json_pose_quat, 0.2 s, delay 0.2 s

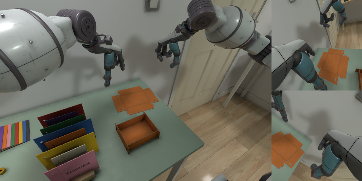R 663 -109 200, -10 -1 -99, 99 9 -10, 35, tips 23 19 146, 24 94 139, 9 55 93. L 687 150 191, -10 -7 -99, -64 77 1, 81, tips 22 11 153, 22 -126 154, 8 -54 93. Camera 202 318 526, 67 -38 -64, -47 -88 4
{"right": {"position": [0.663, -0.109, 0.200], "rotation": [0.033, -0.673, -0.738, 0.039], "gripper": 0.035, "thumb": [0.023, 0.019, 0.146], "index": [0.024, 0.094, 0.139], "middle": [0.009, 0.055, 0.093]}, "left": {"position": [0.687, 0.150, 0.191], "rotation": [0.059, 0.338, -0.939, 0.014], "gripper": 0.081, "thumb": [0.022, 0.011, 0.153], "index": [0.022, -0.126, 0.154], "middle": [0.008, -0.054, 0.093]}}

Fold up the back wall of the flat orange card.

{"right": {"position": [0.649, -0.078, 0.153], "rotation": [0.039, -0.667, -0.743, 0.044], "gripper": 0.033, "thumb": [0.023, 0.021, 0.138], "index": [0.024, 0.096, 0.139], "middle": [0.009, 0.055, 0.094]}, "left": {"position": [0.683, 0.099, 0.161], "rotation": [0.074, 0.207, -0.975, 0.019], "index": [0.022, -0.127, 0.154]}}
